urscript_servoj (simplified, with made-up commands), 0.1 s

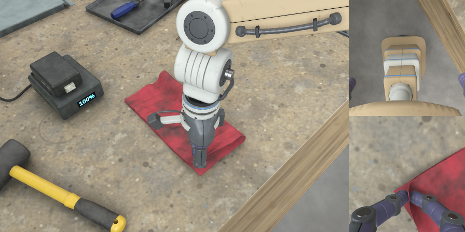R joints 90 -14 112 50 69 11 -33, 518 -313 39, 7 0 -100, -10 -99 0, 0, tips 0 -5 148, 0 9 148. L joints 159 -18 -120 83 -28 68 -55, 280 -46 357, 0 0 -100, 0 -100 0, 126, tips 0 75 146, 0 -74 147. Torso joints 578. Camera 587 44 594, -6 -65 -76, -98 18 -7
right: servoj([1.5652, -0.2379, 1.9551, 0.8677, 1.2018, 0.1969, -0.5775])
right: rq_move(255)
right: set_thumb([0.000, -0.005, 0.148])
right: set_index([0.000, 0.009, 0.148])
left: servoj([2.7797, -0.3101, -2.0935, 1.4572, -0.4908, 1.1950, -0.9649])
left: rq_move(0)
left: set_thumb([0.000, 0.075, 0.146])
left: set_index([0.000, -0.074, 0.147])
set_torso([0.578])

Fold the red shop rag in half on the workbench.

right: servoj([1.5378, -0.2353, 1.9631, 0.8472, 1.1764, 0.1904, -0.5661])
right: rq_move(254)
right: set_thumb([0.000, 0.009, 0.141])
right: set_index([0.000, -0.011, 0.138])
